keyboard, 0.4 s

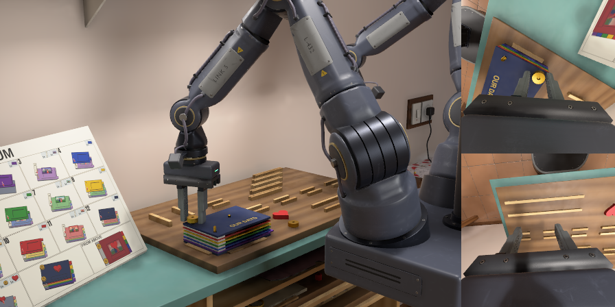R 299 360 1554, 0 100 0, -72 0 -70, 63. L -88 439 1244, 0 100 0, -93 0 37, 31. Base. Camera 519, 0 24 97, 100 2 0

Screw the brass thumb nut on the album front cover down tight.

L> q50
